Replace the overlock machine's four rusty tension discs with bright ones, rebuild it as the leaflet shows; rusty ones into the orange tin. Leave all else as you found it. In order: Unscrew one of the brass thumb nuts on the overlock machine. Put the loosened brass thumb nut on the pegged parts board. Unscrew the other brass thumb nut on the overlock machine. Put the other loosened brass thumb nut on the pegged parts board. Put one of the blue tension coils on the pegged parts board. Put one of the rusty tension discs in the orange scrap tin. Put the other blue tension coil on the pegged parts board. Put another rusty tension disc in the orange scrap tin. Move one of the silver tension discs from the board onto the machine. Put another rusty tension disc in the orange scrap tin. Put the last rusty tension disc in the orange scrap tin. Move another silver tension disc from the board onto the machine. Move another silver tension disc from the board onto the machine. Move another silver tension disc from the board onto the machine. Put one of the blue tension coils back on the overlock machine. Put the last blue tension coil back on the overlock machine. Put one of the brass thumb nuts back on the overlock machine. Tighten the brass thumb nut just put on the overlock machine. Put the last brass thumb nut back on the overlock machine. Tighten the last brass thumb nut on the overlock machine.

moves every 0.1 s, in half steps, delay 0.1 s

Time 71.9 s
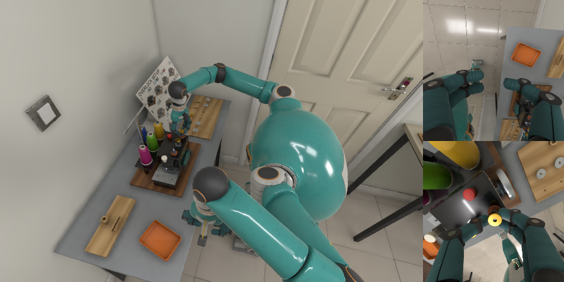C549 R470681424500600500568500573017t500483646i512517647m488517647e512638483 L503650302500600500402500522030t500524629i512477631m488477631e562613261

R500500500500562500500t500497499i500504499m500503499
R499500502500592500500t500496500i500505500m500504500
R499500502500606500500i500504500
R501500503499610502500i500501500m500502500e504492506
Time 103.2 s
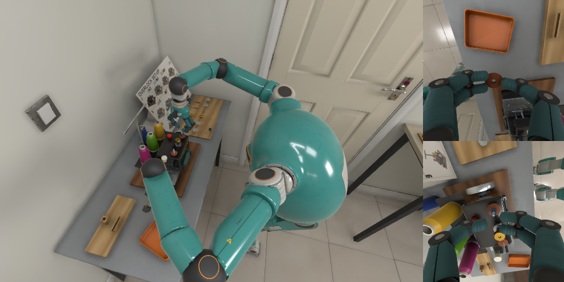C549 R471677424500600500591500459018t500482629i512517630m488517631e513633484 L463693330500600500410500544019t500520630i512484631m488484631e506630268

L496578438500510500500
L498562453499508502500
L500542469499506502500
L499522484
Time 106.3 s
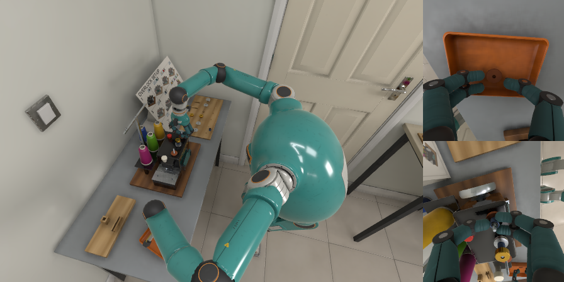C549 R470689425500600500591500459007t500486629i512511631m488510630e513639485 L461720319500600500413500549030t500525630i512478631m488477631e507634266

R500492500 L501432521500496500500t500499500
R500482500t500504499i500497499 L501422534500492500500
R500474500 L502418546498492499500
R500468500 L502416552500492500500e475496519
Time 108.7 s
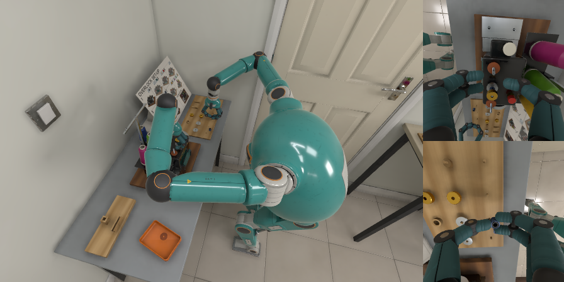C549 R507713484500600500597500478004t500488629i512511631m488509631e568642526 L465678398500600500402500522030t500524630i512477631m488477631e470636325

hold
hold
hold
R501510498 L500518500
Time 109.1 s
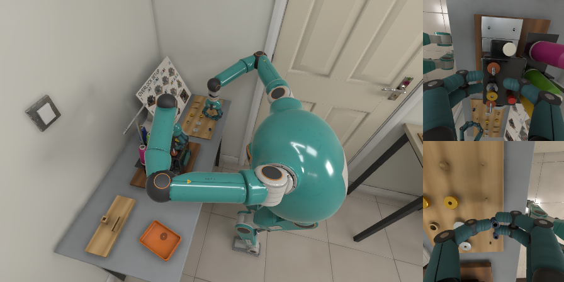C549 R507715485500600500597500478004t500488629i512511631m488509631e568642526 L465678398500600500402500522030t500524630i512477631m488477631e470635325

R502522496 L500536500
R502532496 L500550500
R501534498 L500552500
R503530499 L500542500
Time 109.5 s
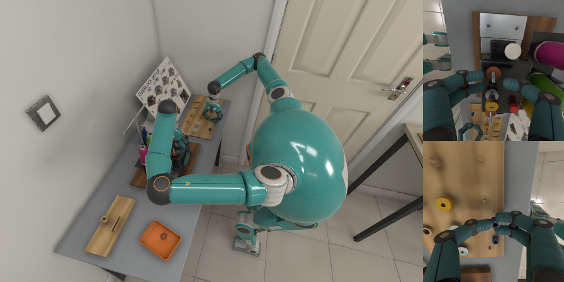C549 R508721485500600500597500478004t500488629i512511631m488509631e568645526 L465688398500600500402500522030t500524630i512477631m488477631e470640324

R500522500 L500526500
R500516500 L500516500
R500510500502498501500 L500510500
hold
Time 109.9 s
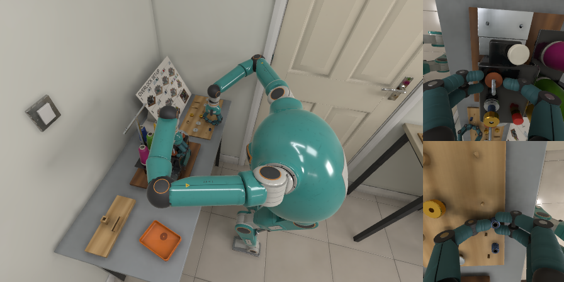C549 R508725485500600500597500478004t500488629i512511631m488509631e567646526 L465692398500600500402500522030t500524630i512477631m488477631e470642324

R500500500500500500500
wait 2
Rt500502500i500498499m500498499 Lt500495500i500505500m500505500
Rt500499500i500499500m500499500 L498500499500498500500
Rt500498500i500502500m500502500 Li500505500m500505500
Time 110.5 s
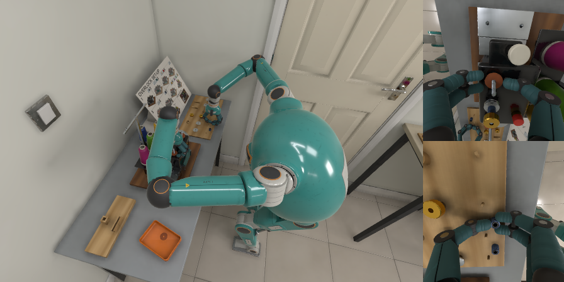C549 R508725485500600500598500478004t500488629i512511631m488509631e567646526 L465692398500600500402500522025t500522630i512479631m488479631e470643324

Rt500497500i500503500m500503500 Lt500502499i500505500m500505500
R500492500t500497500i500505500m500504500 Lt500501498i500501499m500501499
R500482500t500493500i500508500m500510500 Lt500497497i500502498m500502498
R500468500t500491500i500509500m500512500 Lt500493497i500503498m500503498
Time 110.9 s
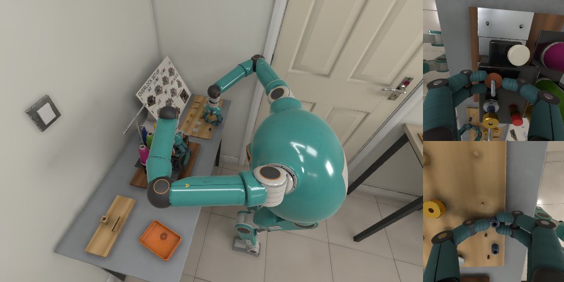C549 R508724485500600500598500478012t500484629i512515631m488512631e567646526 L465692398500600500402500521022t500522629i512482631m488482631e470643324

R501458503500504500500 Lt500495499
R498460517500524500500 Lt500499500i500501500m500501500
R493468537500550500500
R491476556500574500500 L502498501
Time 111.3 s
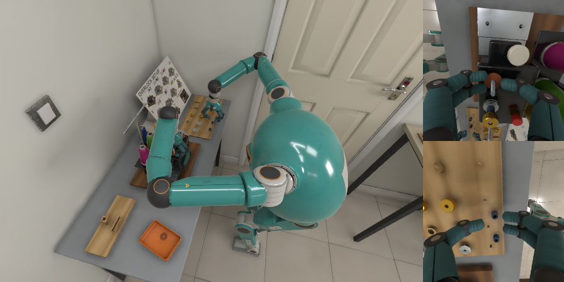C549 R508716487500600500594500466029t500476629i512522631m488523631e570641526 L465692398500600500402500521020t500520629i512483630m488482630e470643324

R492480567500590500500 L500492500t500497499i500503499m500503499
R493488574500598500500 L500484500t500497500
R492496576500598500500e518484500 L500476500t500497499
R489500577500600500500 L500468500i500503499
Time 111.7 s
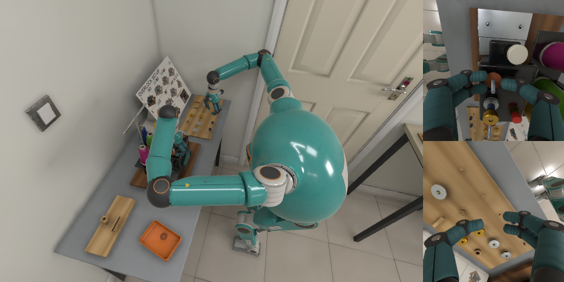C549 R506712502500600500551500414030t500476629i512523631m488523631e575638526 L465690398500600500402500521020t500520629i512483630m488483630e470641324

R489500577502598501500 L500464500
R489500577502598501500 L500462500
R489500577501598503500 L500464496
R492500576500598500500 L498462481
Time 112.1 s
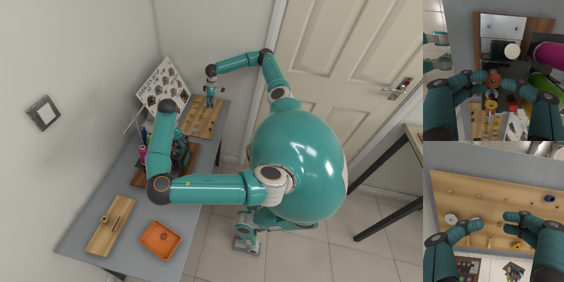C549 R503712519500600500479500402030t500476629i512523631m488523631e576638527 L465682398500600500402500521020t500520629i512483630m488483630e470637324

R492500576500600500500 L497464461500504500500e509468462
R491500569502598501500e489502499 L493478432500506500500e516464434
R493498561502596501500 L491492409500508500500e525480412
R494496546502582501500 L490498397500510500500
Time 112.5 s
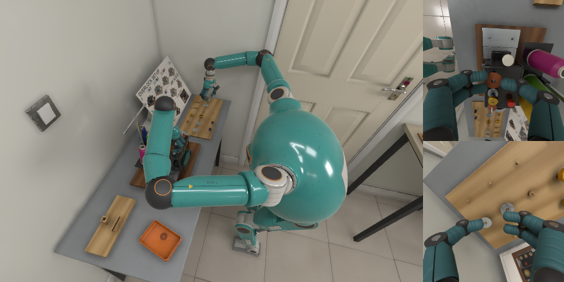C549 R501712535500600500418500443030t500476629i512523631m488523631e573639526 L464676387500600500403500524020t500520629i512483630m488483630e474631311

R497502530502562501500 L490502395498510499500
R497502516502536501500 L490502395498508499500
L491504398500508500500
L491512398500508500500
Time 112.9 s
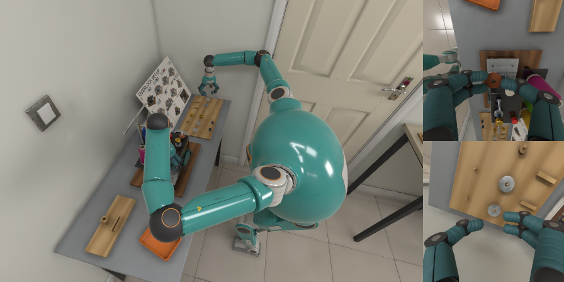C549 R500712540500600500402500479030t500476629i512523631m488523631e572640526 L462676364500600500405500531020t500520629i512483630m488483630e483631290

L491520398498508499500
L490528402498508499500
L491538404498510499500
L491548409500510500500
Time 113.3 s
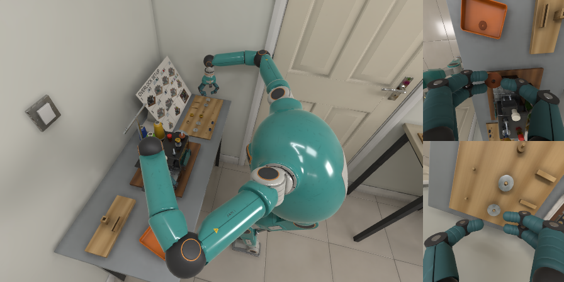C549 R500712540500600500402500479030t500476629i512523631m488523631e572640526 L460681342500600500407500537020t500520629i512483630m488483630e497631275

L493556414500508500500
L493564419498508499500
L494570426497508501500
R500500500 L495576433499508502500
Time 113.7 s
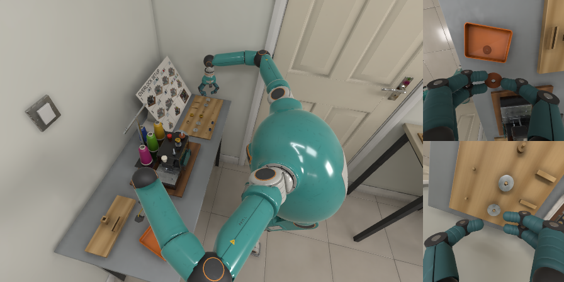C549 R500712540500600500402500478030t500476629i512523631m488523631e572640526 L458694324501600500410501543020t500520629i512483630m488483630e508629267

L493574441500510500500
L496558454500508500500
L497540470499506502500
L499520484
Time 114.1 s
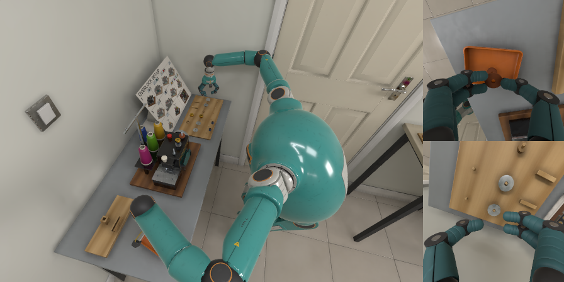C549 R500712540500600500402500478030t500476629i512523631m488523631e572640526 L457708312501600500413501549020t500520629i512483630m488483630e511629265

L500506496500500500500
hold
hold
hold
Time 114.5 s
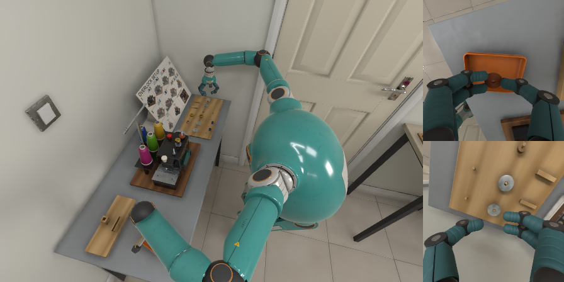C549 R500712540500600500402500478030t500476629i512523631m488523631e572640526 L457710311500600500413500549020t500520629i512483630m488483630e511629265

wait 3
R500514500 L499522502t500496498i500502500m500502500
R501528498 L497546501
R499540497 L498564499
R499544497 L498566499
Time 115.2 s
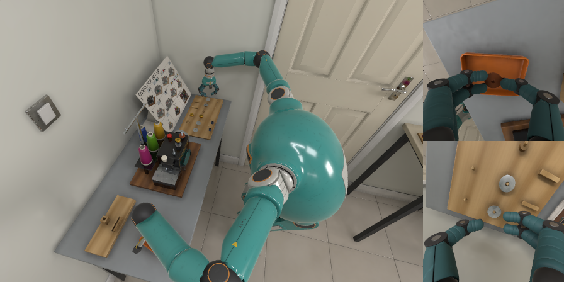C549 R500715540500600500402500478030t500476629i512523631m488523631e572641526 L457715311501600500413501549019t500519629i512483631m488483631e510631265

R500538500 L501550498
R500526500 L500530500
R500514500 L500514500
R500508500 L500510500
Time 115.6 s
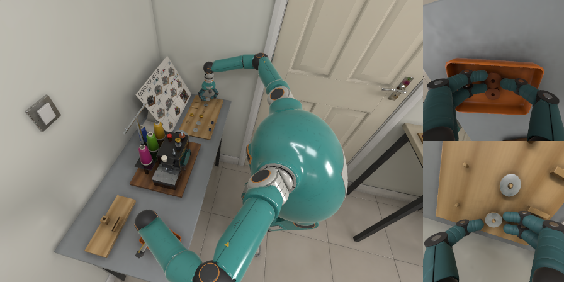C549 R500723540500600500402500479030t500476629i512523631m488523631e571645526 L457726311501600500413501549019t500519629i512483631m488483631e507635266

L500504500501500503500
R500502500
hold
hold
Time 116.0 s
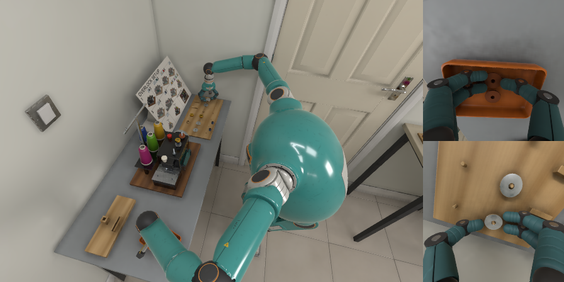C549 R500724540500600500402500479030t500476629i512523631m488523631e571645526 L457727311499600500413499549019t500519629i512483631m488483631e507635266

L500500500t500498499i500502499m500502499
Lt500499500i500501500m500501500
Lt500502500i500498500m500498500
Lt500503500i500497500m500497500
L500492500t500505500i500495500m500495500
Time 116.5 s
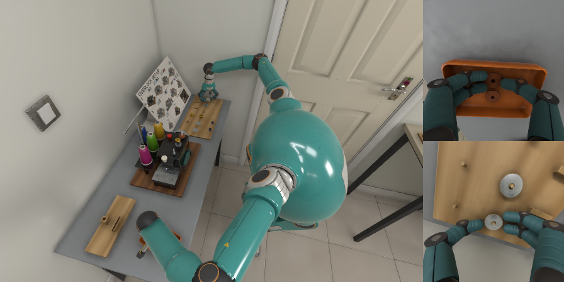C549 R500724540500600500402500479030t500476629i512523631m488523631e571645526 L457727311499600500413499549021t500520629i512482631m488482631e507635266

L500482500t500503500i500495500m500495500
L500468500m500497500
L501454503
L502442514
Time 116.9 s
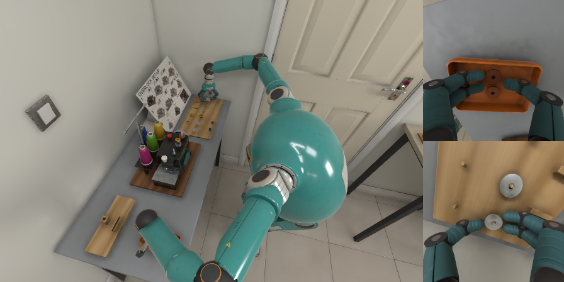C549 R500724540500600500402500479030t500476629i512523631m488523631e571645526 L457722311499600500413499549030t500524629i512477631m488477631e509632265

L503432530i500500499
L506424547501498498500m500500499
L509420564
L510418571500498500500
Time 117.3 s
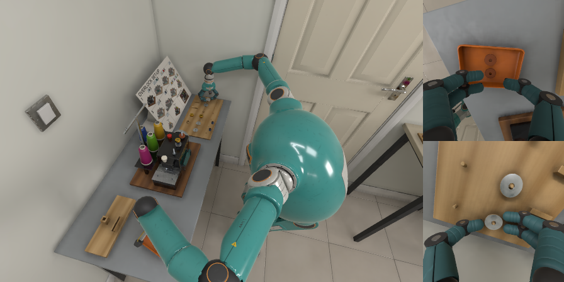C549 R500724540500600500402500479030t500476629i512523631m488523631e571645526 L458706319500600501412499548030t500524629i512477630m488477631e508630267

L509420573500498500500e466498524
L509426578501496498500
L511432583
L512442590
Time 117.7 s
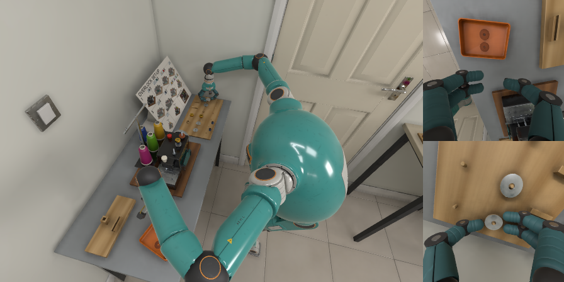C549 R500724540500600500402500479030t500476629i512523631m488523631e571645526 L460691333499600500412499547030t500524629i512477630m488477630e502631271

L511452596500498500500
L512464599
L513472602501498498500
L513480606501498498500e443498590
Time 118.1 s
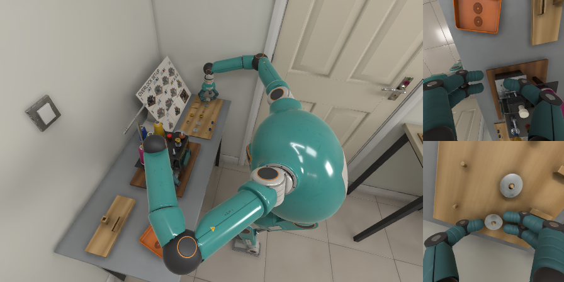C549 R500724540500600500402500479030t500476629i512523631m488523631e571645526 L463679356499600500411499546030t500524629i512477630m488477630e484634289

L513488606500498500500e447496592
L515494607500498500500
L514498609
L513502606502498501500
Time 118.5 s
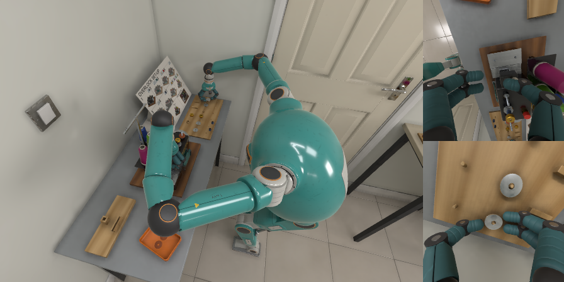C549 R500724540500600500402500479030t500476629i512523631m488523631e571645526 L466677380500600500410500544030t500524629i512477630m488477630e473634310

L513504606
L515504607502498501500
L515502607
L514502604500498500500
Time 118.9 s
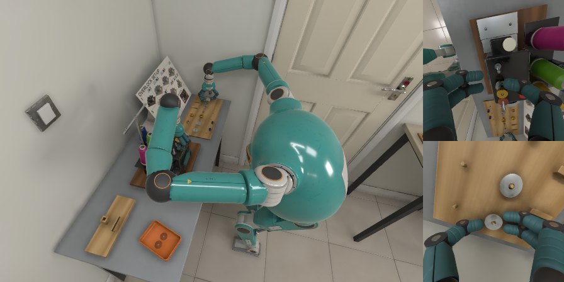C549 R500724540500600500402500479030t500476629i512523631m488523631e571645526 L468678400500600500410500543030t500524629i512477630m488477630e470634327

L512504599
L509504578502498501500
L507502554
L505500527
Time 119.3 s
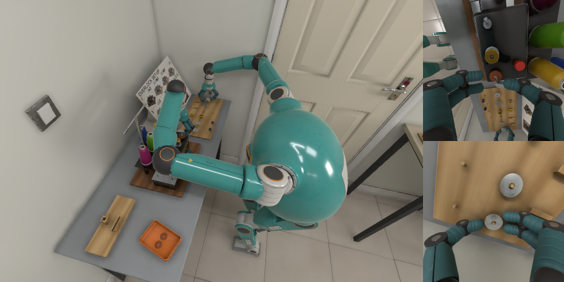C549 R500724540500600500402500479030t500476629i512523631m488523631e571645526 L471678423500600500409500542030t500524629i512477630m488477630e471634350

L501500507
hold
hold
hold
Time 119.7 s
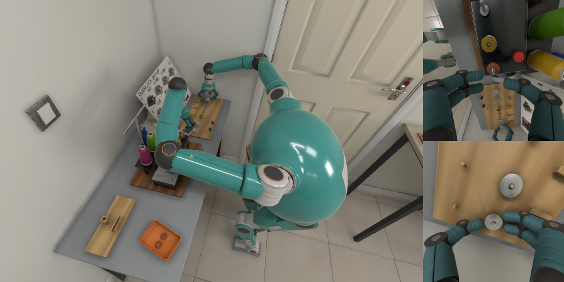C549 R500724540500600500402500479030t500476629i512523631m488523631e571645526 L471678425500600500409500542030t500524629i512477630m488477630e472634351

hold
L500514500
L500530500
L500544500
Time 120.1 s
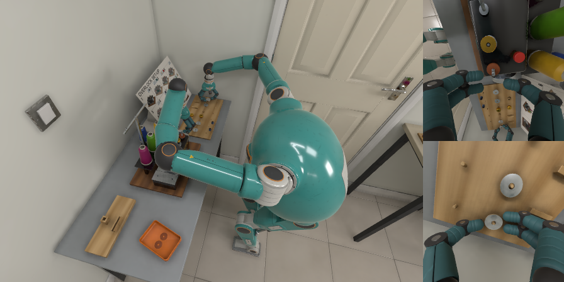C549 R500724540500600500402500479030t500476629i512523631m488523631e571645526 L471681425500600500409500542030t500524629i512477630m488477630e471636351

L500546500500498500500
L500538500
L500526500
L500514500
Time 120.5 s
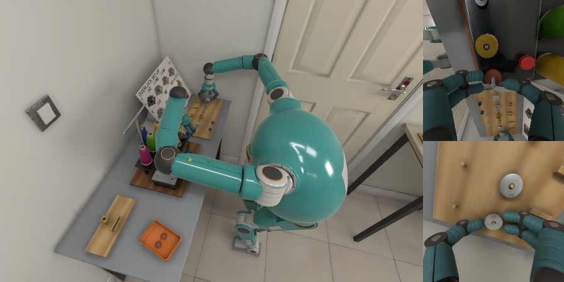C549 R500724540500600500402500479030t500476629i512523631m488523631e571645526 L471689425500600500409500541030t500524629i512477630m488477630e471640350

L500508500
L500504500
L500502500
hold
